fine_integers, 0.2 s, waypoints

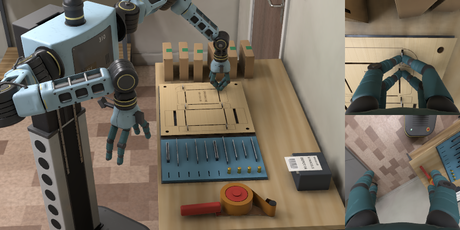R 437 -254 1168, 0 0 -100, 0 100 0, 112, tips 19 -66 131, 19 66 131, -19 66 131, -19 -66 131. L 262 630 833, 0 0 -100, 83 56 0, 0, tips 19 5 130, 19 -7 130, -19 -6 130, -19 4 130. Base. Camera 1151 -1137 2056, -44 69 -57, 85 53 -2
43729,-25364,116845,4,-31394,9,11170,1858,-6585,13116,1857,6569,13122,-1857,6569,13122,-1857,-6569,13122,26241,63018,83266,-14669,-27744,23,0,1899,501,13033,1857,-709,13049,-1857,-579,13034,-1857,441,13026,0,0,0

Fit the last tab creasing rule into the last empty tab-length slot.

43726,-25385,116844,11,-31398,-6,11170,1858,-6583,13117,1857,6567,13123,-1857,6567,13123,-1857,-6567,13123,26233,62995,83070,-14653,-27744,10,0,1899,354,12935,1857,-411,12899,-1857,-330,12885,-1857,194,12877,-1,-15,0
